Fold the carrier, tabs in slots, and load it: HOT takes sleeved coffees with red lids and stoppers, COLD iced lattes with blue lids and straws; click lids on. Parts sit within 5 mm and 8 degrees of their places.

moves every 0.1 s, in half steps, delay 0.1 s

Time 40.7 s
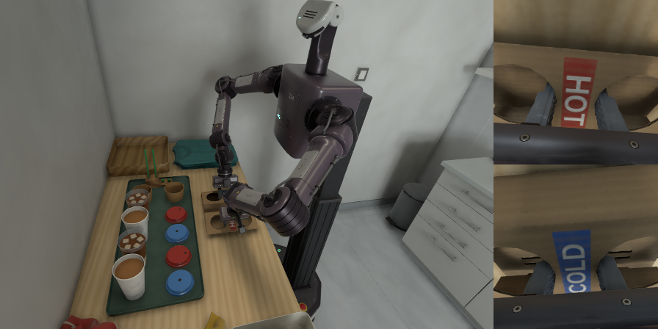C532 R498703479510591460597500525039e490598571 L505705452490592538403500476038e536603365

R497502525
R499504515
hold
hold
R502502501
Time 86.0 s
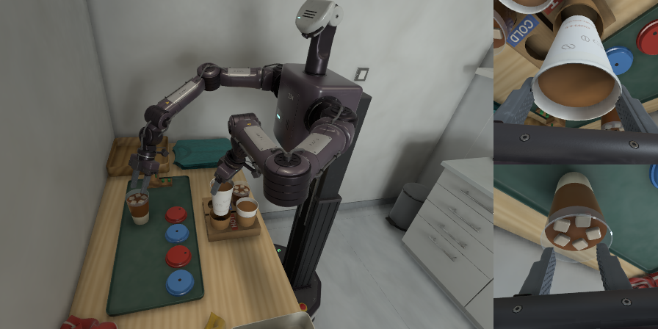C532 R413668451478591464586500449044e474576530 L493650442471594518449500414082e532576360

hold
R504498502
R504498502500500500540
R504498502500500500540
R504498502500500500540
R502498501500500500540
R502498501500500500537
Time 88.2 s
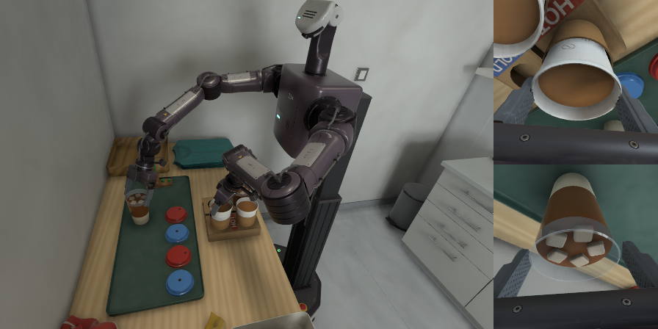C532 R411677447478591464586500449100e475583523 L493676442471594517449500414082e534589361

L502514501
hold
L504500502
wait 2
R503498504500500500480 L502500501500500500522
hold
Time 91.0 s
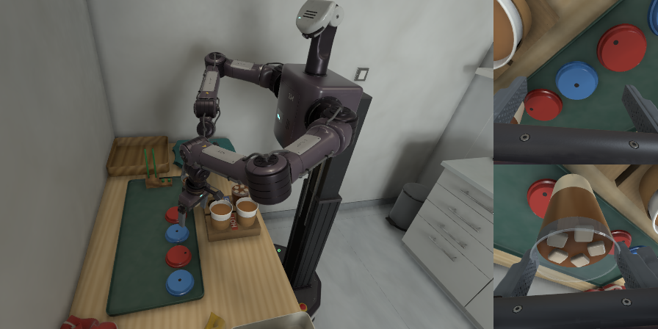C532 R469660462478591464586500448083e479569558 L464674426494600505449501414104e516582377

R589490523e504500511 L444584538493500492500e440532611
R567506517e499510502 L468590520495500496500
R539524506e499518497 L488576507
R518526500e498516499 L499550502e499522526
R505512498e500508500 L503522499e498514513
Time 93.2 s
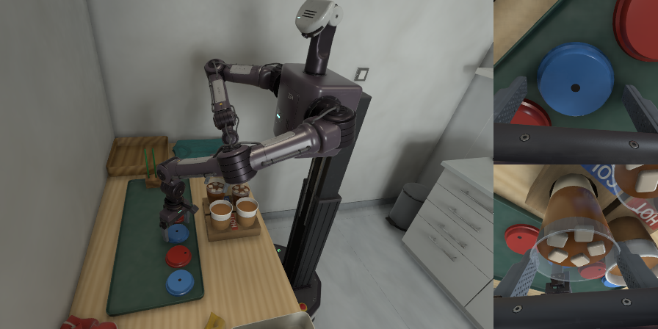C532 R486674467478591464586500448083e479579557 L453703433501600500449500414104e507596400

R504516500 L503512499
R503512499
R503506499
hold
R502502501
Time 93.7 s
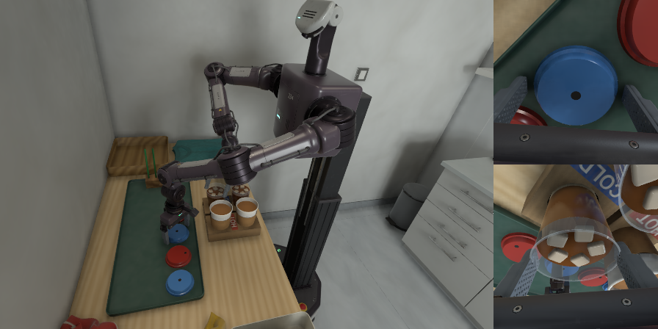C532 R487678467478590464586500448083e479580556 L453705433500600500449500414104e507597401

hold
R502504501500500500517 L503498499500500500486
hold
hold
hold
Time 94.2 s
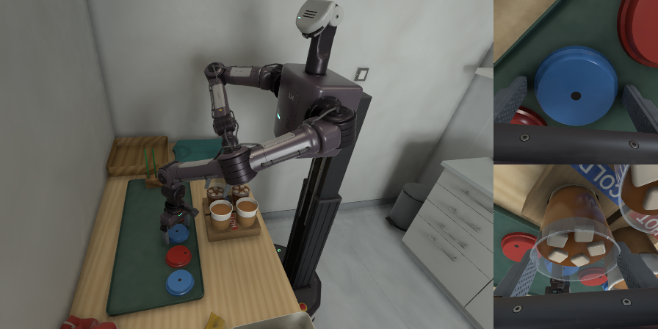C532 R487678467478590463586500448083e479581557 L453705433500600500449500414104e507597401

hold
hold
R504494500 L504494500
R503472499 L504472500
R497446501501500498500 L503442499
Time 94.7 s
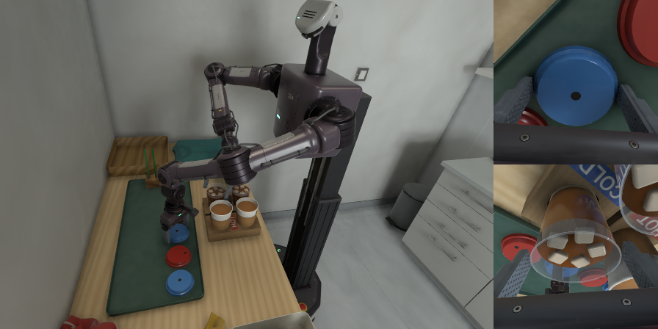C532 R486676467478590463586500448100e479580557 L453703433500600500449500414092e507596399

R482424509504500497500e504450515 L504414500
R463416522506502496500e508438524 L510396503
R435436538510506494500 L524392514500502500500
R414462550513506491500 L541400526500504500500e503446470
R405476554513506491500 L560420542500506500500e499434484
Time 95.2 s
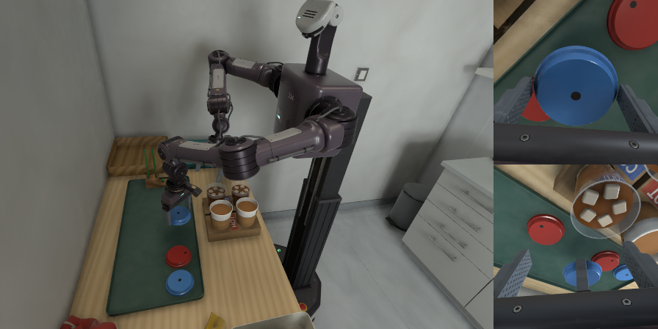C532 R473659475482594471584499446100e482567565 L457677436499600500447500415092e508582389

R404482556513506491500 L581444554500506500500e495428496
R405482554513506491500e502490501 L593468560501506498500e495448506
R405482554513508491500e496488489 L599486563501508498500e497480512
R405482554513508491500e492482476 L598494564501508498500e491502518
R405482554515506492500e487480467 L598494564500508500500e489508523
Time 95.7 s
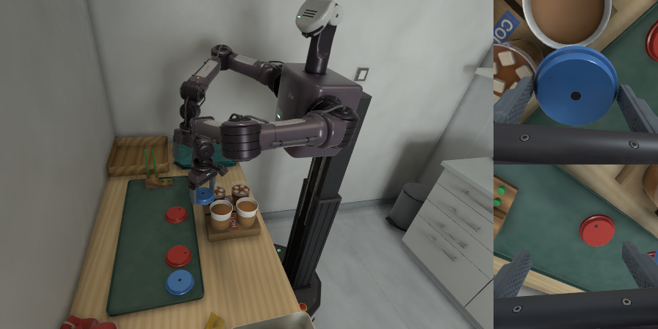C532 R445654490490598483580498440100e483562565 L481668453500600500442500419092e507571390

R405482554515506492500 L598492564500508500500e485490541
R406482553515506492500 L597494566501508498500e481484549
R411482553513506491500 L594494563501508498500e483500554
R414484550513506491500 L590494558500508500500e484510557
R433486539512506494500 L571496545500506500500e487506549
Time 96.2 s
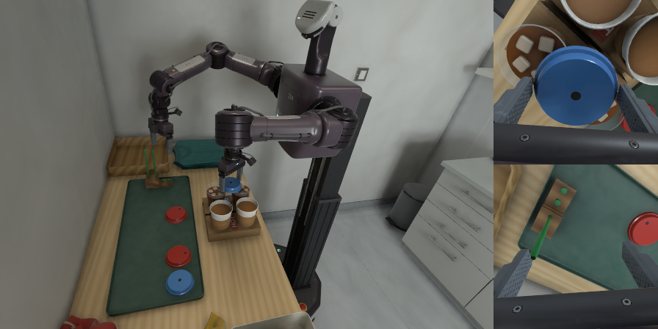C532 R419650505499600496577498436100e478559551 L507667470500600500436499423092e503570403

R453488524508504497500 L550496530e493496539
R479496512 L529498514e497492521
R496496503
hold
hold
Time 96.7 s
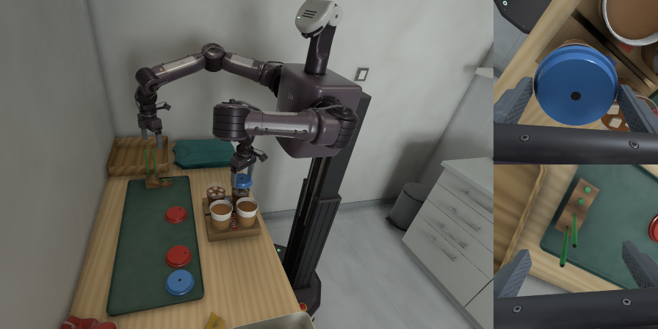C532 R412649508500600500576499435100e476559544 L513666475500600500435500424092e501569409

hold
hold
L501500498
R505498498
hold
hold
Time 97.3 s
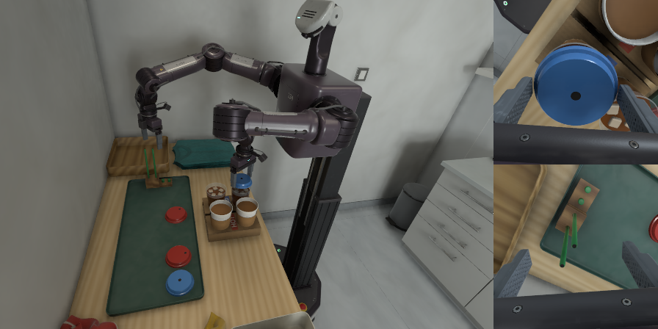C532 R412649508500600500576500435100e476559544 L513667475500600500435500424092e501569409

R505498498500500500460 L503514499
R505498498500500500460 L504528500
R503498499500500500460 L503530499
R503498499500500500460 L503524499
R504498500502500501460 L503518499
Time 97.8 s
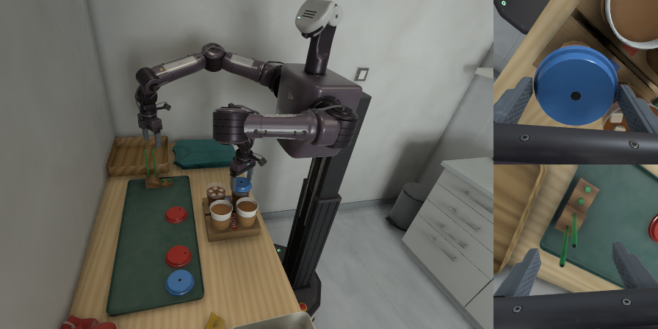C532 R412649508500600499576499435064e476559544 L513673475500600500435500424092e501573410

R505498498502500501460 L503512499
L503506499
hold
hold
hold
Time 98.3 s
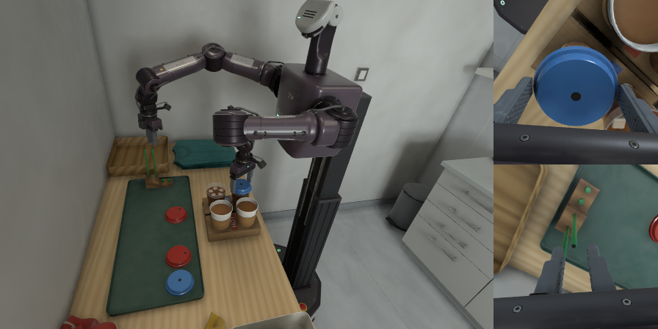C532 R413649508500600500576500435024e476559544 L513674475500600500435500424093e501574410

hold
hold
R504498500500500500496 L503500499500502500508
hold
hold
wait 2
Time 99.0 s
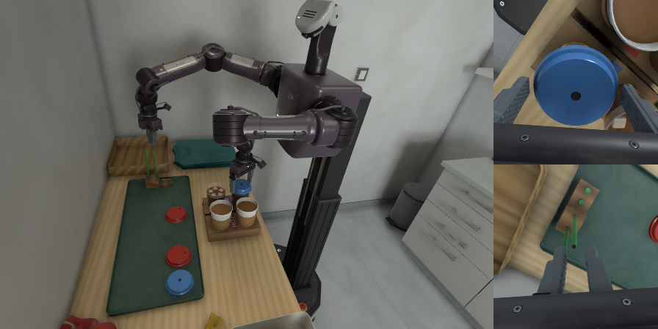C532 R413649508500600500576500435020e476559544 L513675475500600500434500425101e501574410

hold
R503508499 L504492497
R498526499 L503482499
R498538499 L503474499
R501538498 L503474499
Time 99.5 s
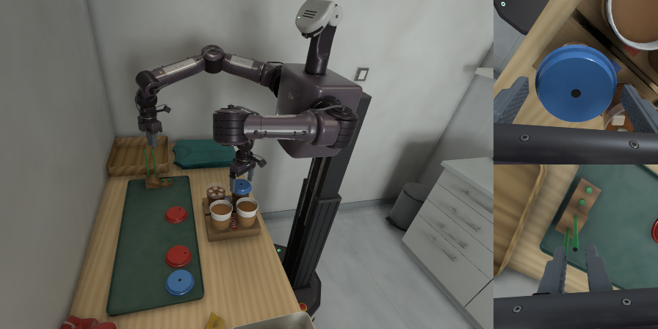C532 R412654508500600500576500435020e475562542 L513671475500600500434500425101e501572410

R503534499 L503482499
R504532500 L503490499
R505524498
hold
hold
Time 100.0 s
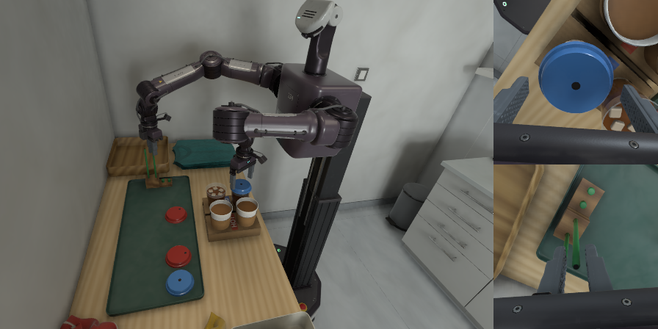C532 R412661508500600500576500435020e475566542 L513669475500600500434500425101e501571409

hold
R504498500500500500488 L503500499500500500460
L503500499500500500460
L503500499500500500460
hold
L504498497
L504498497500500500471
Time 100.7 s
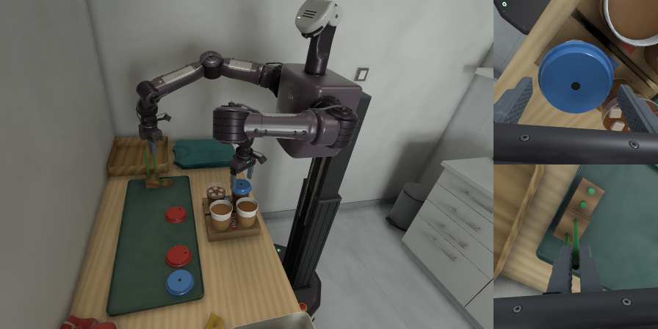C532 R412661508500600500576500435007e475566542 L513669475500600500434500425078e501571409

hold
hold
hold
hold
L503506499
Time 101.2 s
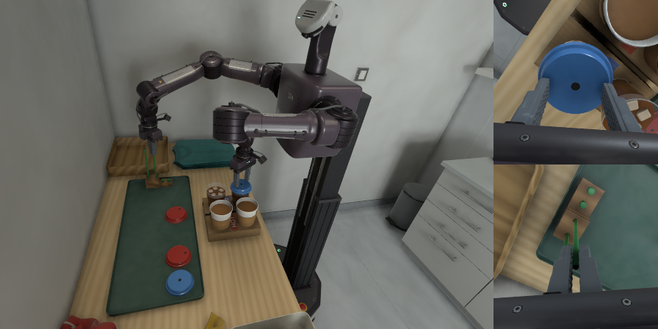C532 R412661508500600500576500435007e475566542 L513669475500600500434500424056e501571409

L503518499
L503524499
L503524499
L503528499
hold
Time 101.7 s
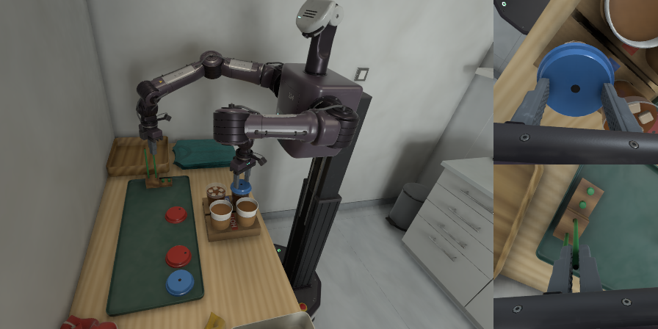C532 R412661508500600500576500435007e475566541 L513671475500600500434500425056e501572409

L503518499
Re498504495 L503496499e501492498
L499474497500498500500e502480492
L493450497500496500500e503466488
R505486498 L469454490499488502500
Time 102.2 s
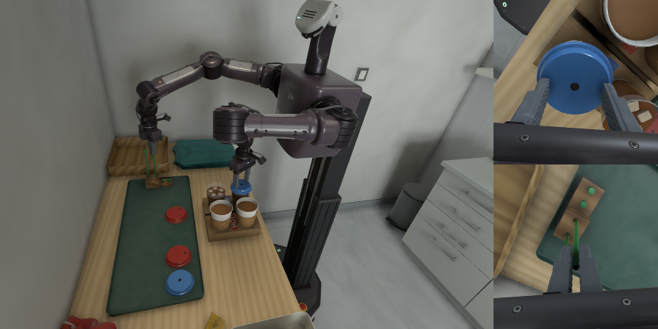C532 R411661508501600500576499435007e475567542 L513667475501600500435500424056e502569408

R505464498 L432482481501476503500
R504448500 L404508474502470501500
R503444499 L392520471500466500500
R508444497 L390524470500464500500e501510494
R519440493500498500500 L391526472500464500500
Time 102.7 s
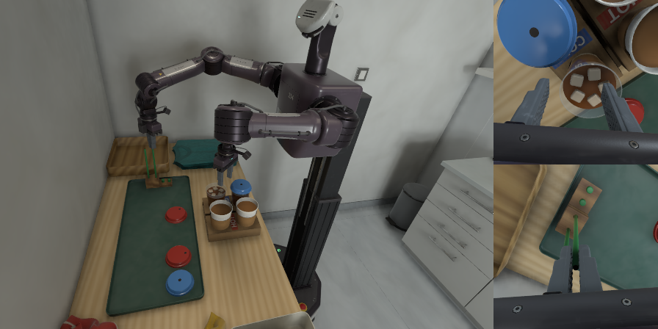C532 R412651508500600500576500435007e476560544 L490666469500600500457500410056e503569403

R544446486500494500500 L393524473499466502500
R581458474500490500500e520460541 L394524471501466503500
R608468465500486500500e526456543 L394532471501466503500
R616470462500484500500e522468537 L400542472500466500500
R614470461500484500500e521466526 L416560477500472500500
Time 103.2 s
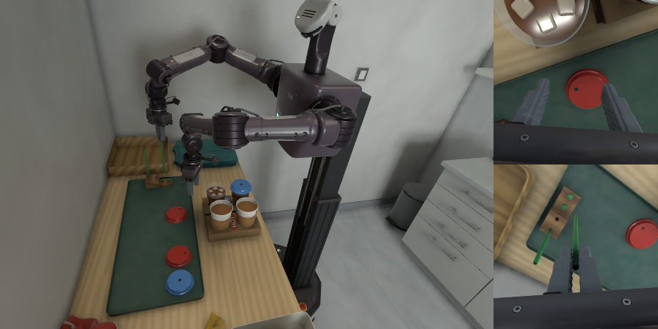C532 R430639502500600500581500442007e482549556 L459675462500600500489500401056e501576410

R614472461501482498500e520464514 L434582484501480503500
R614474461501482498500e515474510 L460584490501488503500
R615472459498484499500e517466501 L485566495499494502500
R616470458498484499500e516462494 L498540499
R616470460501484498500e510472489 L504516500501500503500
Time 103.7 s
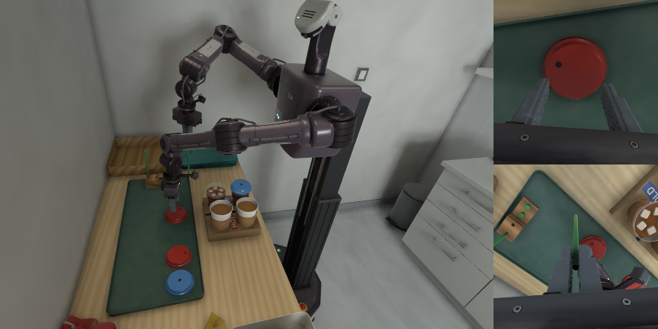C532 R461631493499600500589501455007e488539559 L446694458501600500503500400056e502590424

R615470459501482498500e504480482 L504502500
R613472459499482497500e502480477
R613472459499484497500e500478471
R615470459499484497500e500476462
R615474459501484498500e498476453
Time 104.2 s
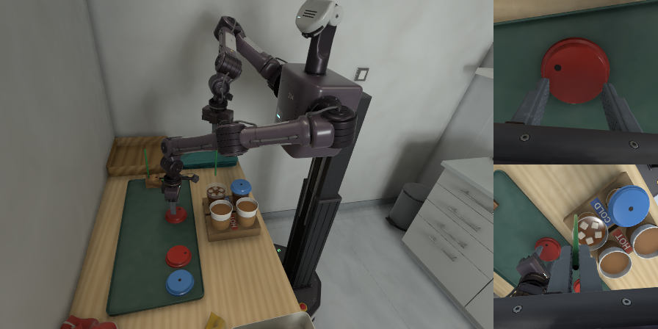C532 R491624483499600500595501470007e489532553 L446695458500600500503500400056e502590424

R610478460500484500500e499476446
R589494467498486499500e497486450
R555520478499492497500
R528528489
hold
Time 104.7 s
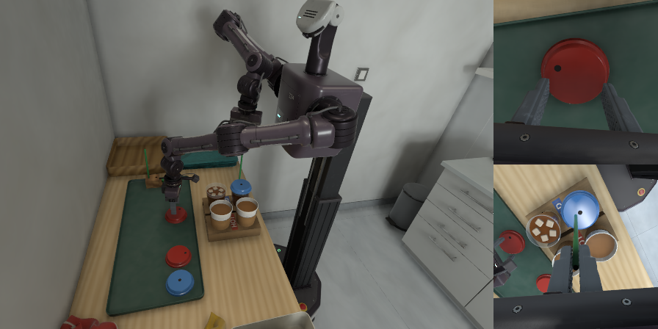C532 R513623475499600500598501481007e488530541 L446695458500600500503500400056e502590424

R504502497
hold
hold
hold
hold
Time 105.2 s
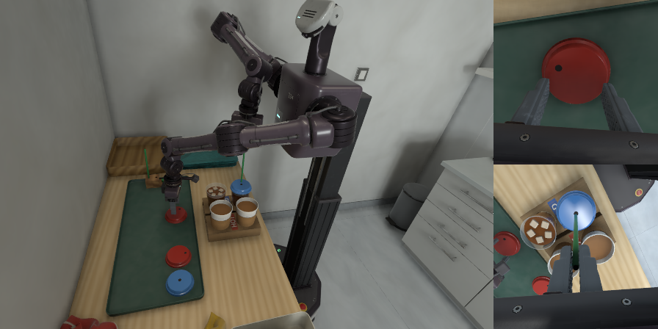C532 R514624475500600500598500481007e488530541 L446695459500600500503500400056e502590424

L504498497
L505498498
L505498498
hold
hold
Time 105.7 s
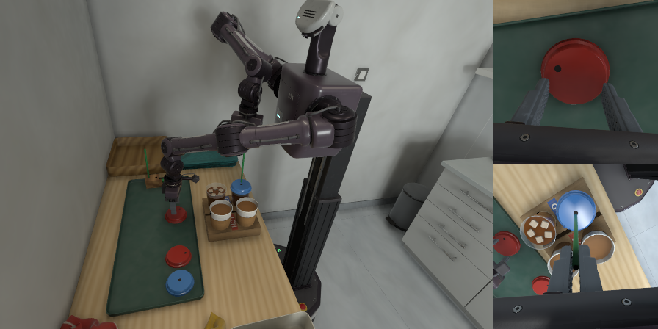C532 R513624475500600500598500481007e488530541 L446695458500600500503500400056e502590424

L504498497500500500540
L504498497500500500540
L504498500500500500540
L504498500500500500540
L503498499500500500540
L504498497500500500531
hold
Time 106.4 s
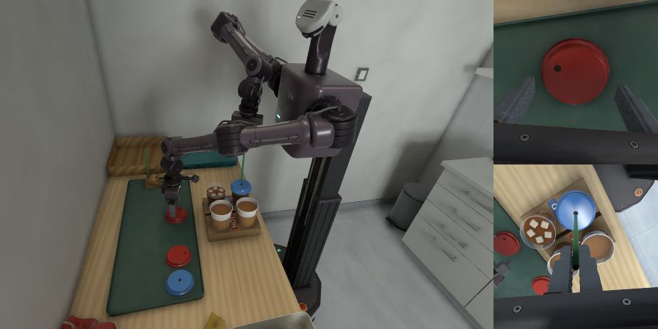C532 R513624475500600500598500481007e488530541 L446695458500600500503500400096e502590424

hold
hold
hold
R504502500 L504508500500498500500
R504506502 L504522500500494500500
